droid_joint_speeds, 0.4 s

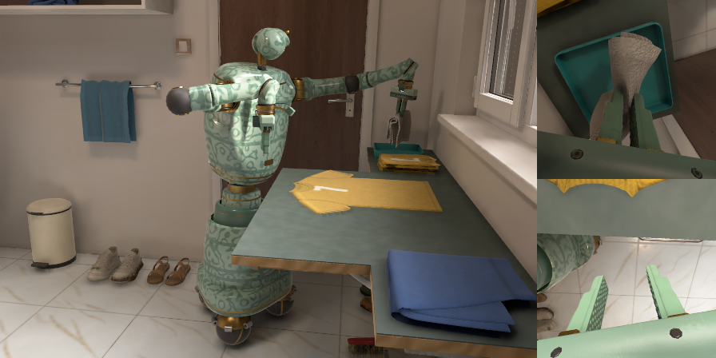R joints 110 73 -85 132 140 -120 55, 387 -302 951, -1 0 -100, 71 -70 -1, 44. L joints 109 68 -78 72 150 -152 -23, 495 535 1002, -12 1 -99, -99 -1 12, 9. Torso joints 226. Base. Camera 1458 -1606 1289, -61 75 -26, 78 63 1

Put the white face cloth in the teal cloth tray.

[0.02, 0.00, 0.00, 0.01, 0.02, -0.01, 0.01, 0.60, 0.16, -0.05, -0.27, -0.18, 0.05, -0.19, -0.65, 0.95, -0.004, 0.000, 0.000, 0.000]
